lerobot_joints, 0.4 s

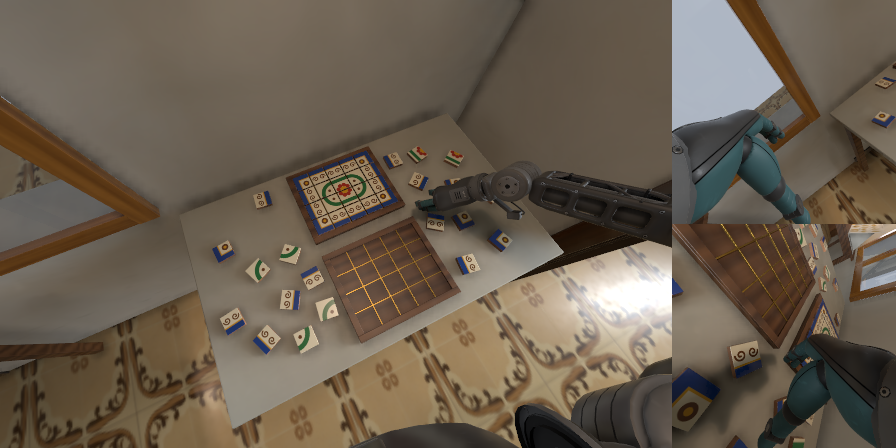R joints 71 87 -102 108 97 -29 -89, 459 -422 70, 48 -26 -84, 7 96 -26, 96, tips 15 -12 123, 23 106 124, 6 106 125, -10 40 66. L joints -15 54 47 124 66 -93 5, 397 503 316, 0 0 -100, -100 0 0, 96, tips 15 12 123, 23 -106 124, 6 -106 125, -10 -40 66. Torso joints 373. Base. Head -19 67. Camera 215 -19 733, 37 -13 -92, -33 -95 0
{"right_j1.pos": 71.1, "right_j2.pos": 86.8, "right_j3.pos": -102.5, "right_j4.pos": 108.3, "right_j5.pos": 97.4, "right_j6.pos": -28.9, "right_j7.pos": -89.3, "right_grip.pos": 100, "right_thumb_x.pos": 15.0, "right_thumb_y.pos": -12.3, "right_thumb_z.pos": 123.0, "right_index_x.pos": 23.2, "right_index_y.pos": 105.6, "right_index_z.pos": 124.3, "right_middle_x.pos": 5.9, "right_middle_y.pos": 106.3, "right_middle_z.pos": 125.3, "right_ring_x.pos": -10.3, "right_ring_y.pos": 40.3, "right_ring_z.pos": 66.5, "left_j1.pos": -14.6, "left_j2.pos": 53.5, "left_j3.pos": 46.6, "left_j4.pos": 124.1, "left_j5.pos": 66.1, "left_j6.pos": -93.4, "left_j7.pos": 5.3, "left_grip.pos": 100, "left_thumb_x.pos": 15.0, "left_thumb_y.pos": 12.3, "left_thumb_z.pos": 123.0, "left_index_x.pos": 23.2, "left_index_y.pos": -105.5, "left_index_z.pos": 124.3, "left_middle_x.pos": 6.1, "left_middle_y.pos": -106.2, "left_middle_z.pos": 125.3, "left_ring_x.pos": -10.3, "left_ring_y.pos": -39.8, "left_ring_z.pos": 66.1, "t1.pos": 373.4, "forward.pos": 0.0, "left.pos": 0.0, "turn_left.pos": 0.0, "pan.pos": -19.1, "tilt.pos": 67.0}

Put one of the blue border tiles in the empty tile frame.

{"right_j1.pos": 70.6, "right_j2.pos": 87.9, "right_j3.pos": -100.8, "right_j4.pos": 105.9, "right_j5.pos": 111.9, "right_j6.pos": -34.9, "right_j7.pos": -77.6, "right_grip.pos": 100, "right_thumb_x.pos": 14.9, "right_thumb_y.pos": -12.0, "right_thumb_z.pos": 123.1, "right_index_x.pos": 22.6, "right_index_y.pos": 105.6, "right_index_z.pos": 124.2, "right_middle_x.pos": 5.4, "right_middle_y.pos": 106.3, "right_middle_z.pos": 125.3, "right_ring_x.pos": -10.3, "right_ring_y.pos": 40.3, "right_ring_z.pos": 66.4, "left_j1.pos": -14.6, "left_j2.pos": 53.5, "left_j3.pos": 46.6, "left_j4.pos": 124.1, "left_j5.pos": 66.1, "left_j6.pos": -93.4, "left_j7.pos": 5.3, "left_grip.pos": 100, "left_thumb_x.pos": 15.0, "left_thumb_y.pos": 12.0, "left_thumb_z.pos": 123.1, "left_index_x.pos": 22.6, "left_index_y.pos": -105.6, "left_index_z.pos": 124.2, "left_middle_x.pos": 6.2, "left_middle_y.pos": -106.2, "left_middle_z.pos": 125.3, "left_ring_x.pos": -10.0, "left_ring_y.pos": -40.3, "left_ring_z.pos": 66.8, "t1.pos": 373.4, "forward.pos": 0.0, "left.pos": 0.0, "turn_left.pos": 0.0, "pan.pos": -19.0, "tilt.pos": 67.0}
